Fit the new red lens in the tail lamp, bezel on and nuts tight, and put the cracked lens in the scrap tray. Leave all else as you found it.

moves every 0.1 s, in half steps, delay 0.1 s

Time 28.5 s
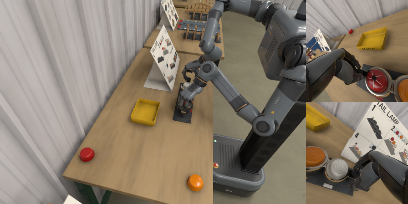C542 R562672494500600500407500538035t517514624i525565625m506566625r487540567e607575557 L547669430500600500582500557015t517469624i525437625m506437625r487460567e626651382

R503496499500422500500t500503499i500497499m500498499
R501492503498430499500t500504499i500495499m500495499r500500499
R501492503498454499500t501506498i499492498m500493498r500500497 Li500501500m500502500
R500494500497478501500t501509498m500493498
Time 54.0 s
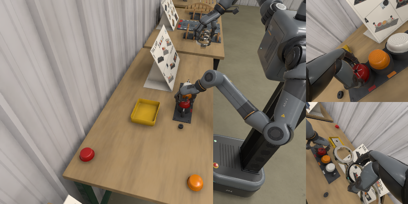C542 R576609508500600500402500480070t517505624i528591625m506591624r487542556e658555580 L550674443500600500596500471045t516485623i526423625m506423624r487459563e626643364

L502488501t502484498m500509498
L500474500m500508498r500500497
Rt503521499r500501500 L498456499500498500500
L492446498500494500500
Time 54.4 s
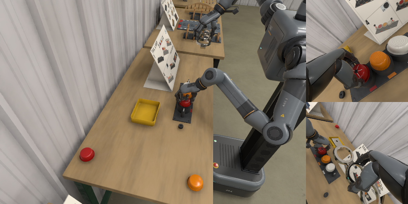C542 R576609508500600500402500480070t517505624i528591625m506591624r487542556e658555580 L550669443500600500596500471045t517486624i526424625m506424625r487459560e625643365

L465458494500486500500r500499497
L434476489500476500500
L412490485498464499500
L399500483500454500500
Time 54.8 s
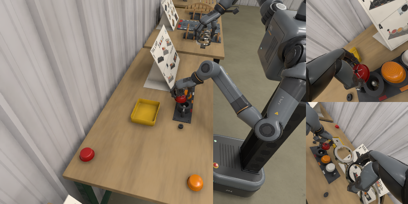C542 R576609508500600500402500480070t518505624i528591625m506591624r486543556e658555580 L540662442500600500599500485045t517486624i526424625m506424625r487458557e618643369

L397508484500448500500r500499499
L399512483499444502500e438490561
L399516483499446502500e439484559
L402522482499450502500e442480561
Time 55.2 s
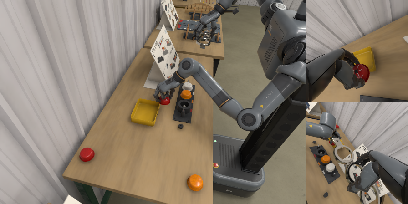C542 R576609508500600500402500480070t518505624i528591625m506591624r486543556e658554580 L514665438501600500596499530045t517486624i526424625m506424625r486457556e601642385

Rt500521499 L416526485499460502500e451480552
L434526489499472502500
L459524494499484502500
L482518496500492504500
